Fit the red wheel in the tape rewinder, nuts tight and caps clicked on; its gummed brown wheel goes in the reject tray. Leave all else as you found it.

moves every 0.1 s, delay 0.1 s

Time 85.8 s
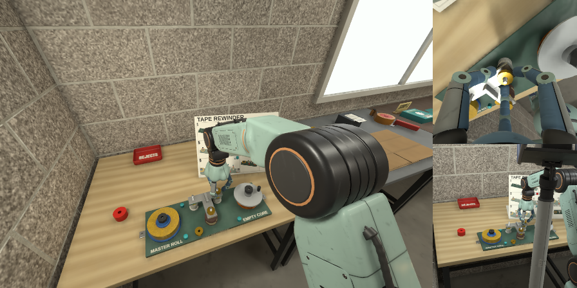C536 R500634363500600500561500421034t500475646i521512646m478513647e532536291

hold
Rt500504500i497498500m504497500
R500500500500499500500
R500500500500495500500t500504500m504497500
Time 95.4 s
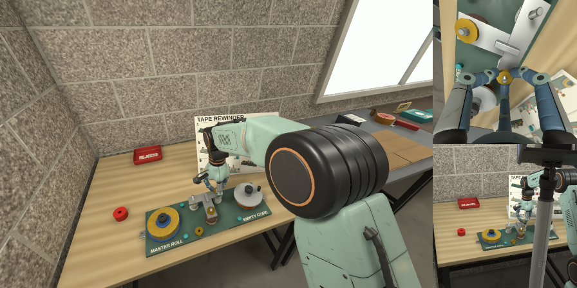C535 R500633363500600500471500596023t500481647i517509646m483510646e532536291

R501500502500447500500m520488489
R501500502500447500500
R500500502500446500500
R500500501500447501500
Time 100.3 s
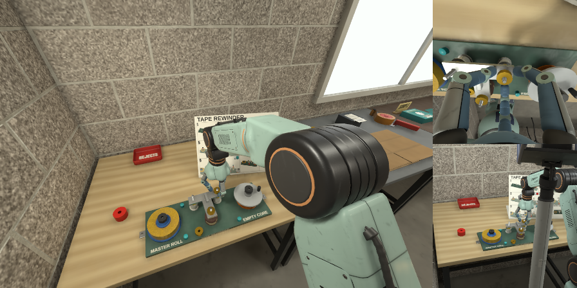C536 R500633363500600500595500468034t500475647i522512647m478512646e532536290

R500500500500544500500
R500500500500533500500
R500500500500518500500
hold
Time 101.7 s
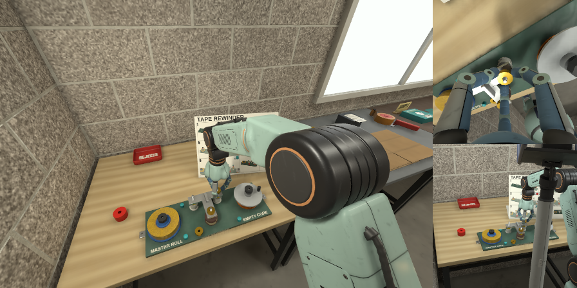C536 R500633363500600500579500439027t500480647i517511648m479511647e532536290

R500500500500451500500t500512494i485490491m518491491
R500499500500447500500t500513494i485490491
R500499500500447500500t500514493i483489490m519491490
R501499500500447500500t500516492i481488488m521490488
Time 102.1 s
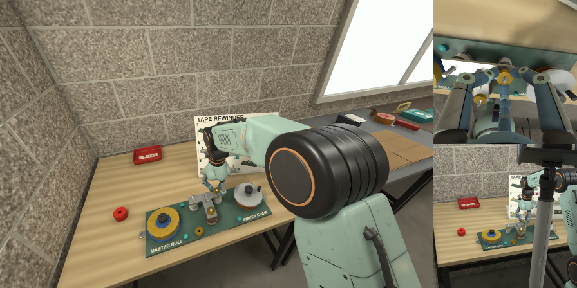C536 R500633363500600500600500504024t500481646i516510646m481510646e532536290

R501499500500447500500t500517492i480488488m522489488
R501499501499447500500
R501499501499446500500
R501499501500447501500
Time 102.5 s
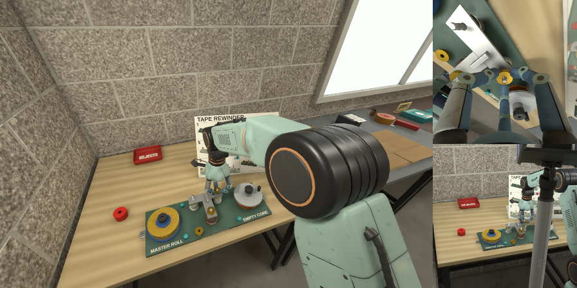C535 R500633363500600500566500575023t500480646i517509646m482510646e532536291

R501498501500448501500
R501498501500447500500
R501499501500447500500
R501498501500447500500
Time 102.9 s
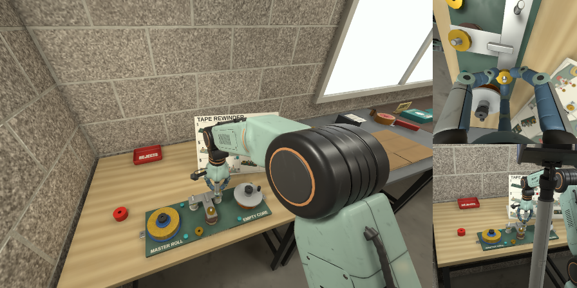C536 R500633363500600500481500598023t500480646i517509646m483510646e532536290

R501498501500447500500i478490488m519488489
R500499501500447500500
R500500501500447500500
R501500501500447501500
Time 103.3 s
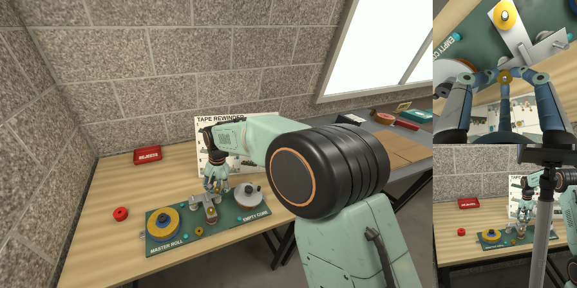C535 R500633363500600500416500554023t500480646i517509646m483510646e532536290

R501499501500447501500
R500499501500447500500
R500499501500448500500
R500500501500456500500
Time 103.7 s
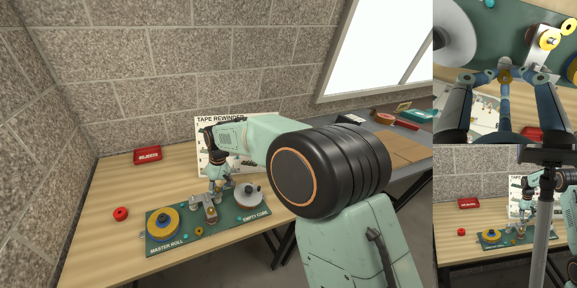C536 R500633363500600500401500487023t500481646i517509646m483510646e532536290

R500500501500466500500
R500500501500480500500
hold
hold
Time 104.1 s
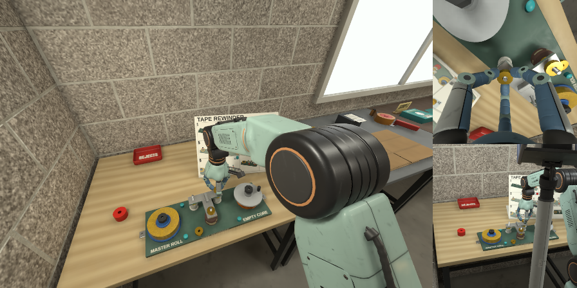C535 R500633363500600500421500439023t500481646i517509647m483510646e532536290

R500493501i478490487m518487489
R500485501500503500500
R500481502500512500500t500515492i479490488m517487490
R501480503501523500500
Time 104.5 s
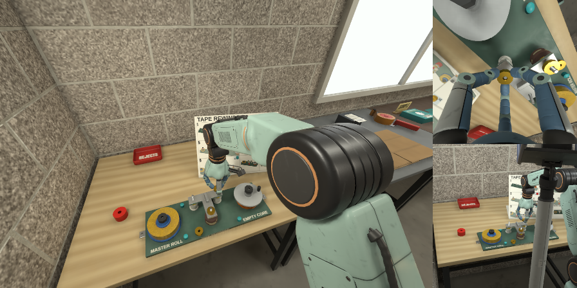C536 R500630363500600500420500440023t500481646i517510646m482510646e532535290

R504483505500535500500
R506488507500544500500t500515493i481490490m518489490
R508493509500548500500
R509496510500548500500
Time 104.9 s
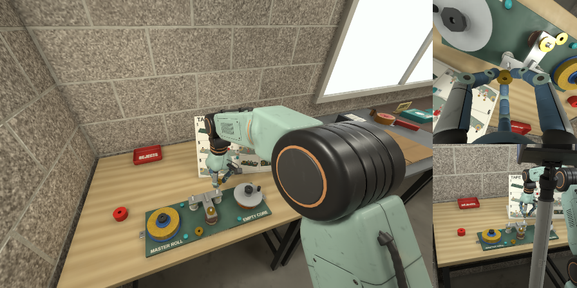C536 R502623365500600500401500485023t500481646i516510646m481509646e533534289

R509500510500548500500
R509502511500549499500
R509505509500549499500
R507510508500547500500
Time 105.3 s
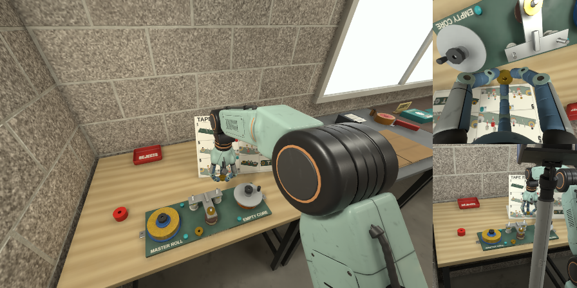C536 R506622370500600500423500564023t500481646i516510646m481510646e534537292

R505520505500540500500
R503530503501530500500
R501538501501516500500
R500541500500505500500
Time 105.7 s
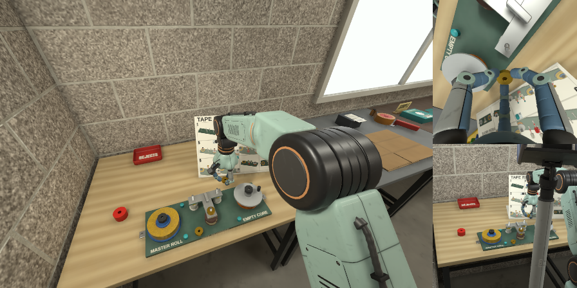C536 R508631372500600500464500593023t500481646i516510646m481510646e534540295

R500535499t500514493i482489490m519490490
R500525499
R500515499
R500508500
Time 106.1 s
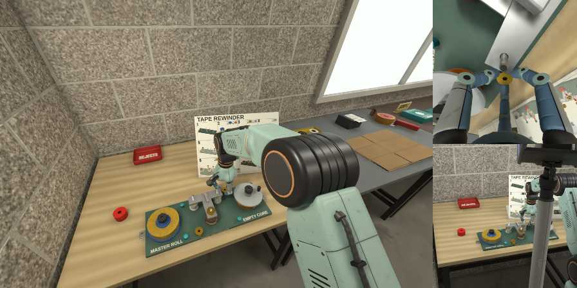C536 R508647372500600500468500595023t500481646i517510646m482510646e533545299

R500504500
hold
R500500500
hold
